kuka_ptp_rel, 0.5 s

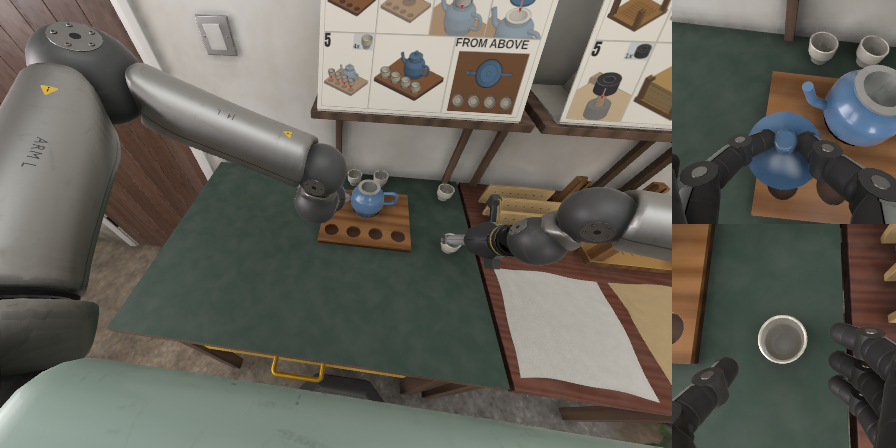R joints 109 64 -121 132 -54 -34 -127, 523 -268 873, 57 5 -82, 9 -100 0, 69, tips 0 -45 145, 23 42 147, 0 42 147, -23 42 147. L joints 108 20 -115 120 -75 -42 -77, 589 87 922, 74 3 -67, 4 -100 0, 13, tips 0 18 144, 23 -88 140, 0 -13 147, -23 -88 140. Torso joints 663. Base. Camera 130 8 1383, 62 8 -78, 13 -99 0

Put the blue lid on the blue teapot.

R: PTP_REL {A1 0.07, A2 -0.06, A3 0.04, A4 0.03, A5 -0.13, A6 0.05, A7 0.14}
R: GRIP(69.5)
L: PTP_REL {A1 5.42, A2 -13.59, A3 -4.73, A4 -8.65, A5 1.93, A6 9.05, A7 8.79}
L: GRIP(0.0)
